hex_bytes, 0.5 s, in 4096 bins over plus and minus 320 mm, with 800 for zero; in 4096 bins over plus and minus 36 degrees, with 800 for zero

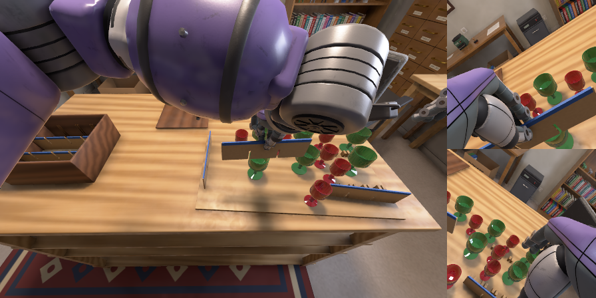R 340 167 169, 0 100 0, 0 0 100, 96, tips 15 -12 123, 21 106 124, 4 106 125, -13 107 122. L 96 258 255, 0 100 7, 11 6 -99, 0, tips 15 -39 124, 25 -52 126, 7 -53 126, -10 -38 61. Base. Head 0 48. Camera 457, 0 74 67, 100 0 0

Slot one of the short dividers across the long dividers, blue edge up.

8008008008008008000008008008008008008008008008008008008004EB6F58117FD7CB4D1FFF800800800800800800800800800800800800800800800800800
